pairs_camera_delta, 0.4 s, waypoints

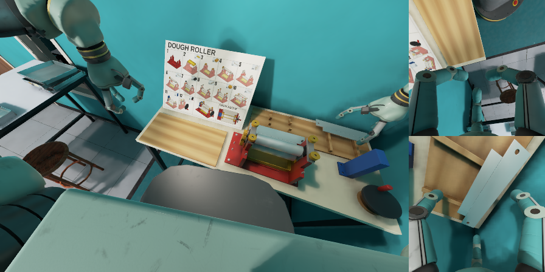R 638 -34 566, 1 54 84, 41 -77 49, 133, tips 0 -75 146, 65 37 147, -64 37 147. L -257 -107 456, 1 56 83, -13 82 -56, 35, tips 0 26 133, 22 -13 132, -22 -13 133. Base. Camera 514, 0 -57 -82

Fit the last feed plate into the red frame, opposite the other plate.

R: position x=+1 y=+17 z=+33 rotation rx=-0.3 ry=+0.0 rz=+0.0 grip=+1 index index_x=+0 index_y=+0 index_z=+0 middle middle_x=+0 middle_y=+0 middle_z=+0 | L: position x=+0 y=+0 z=+0 rotation rx=-0.1 ry=+0.0 rz=+0.0 grip=+1 thumb thumb_x=+0 thumb_y=+0 thumb_z=+0 index index_x=+0 index_y=+0 index_z=+0 middle middle_x=+1 middle_y=+0 middle_z=+0 | base forward=+0 left=+0 turn_left=+0.0
